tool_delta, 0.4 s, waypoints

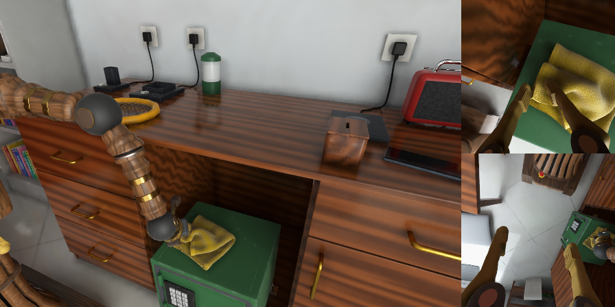R -345 285 197, 0 100 0, 37 0 93, 100. L -156 617 597, 3 77 64, 98 -16 14, 24. Camera 1043, 1 48 88, 100 -1 0

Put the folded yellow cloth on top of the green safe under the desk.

R500500500500500500500 L513483483500500500544
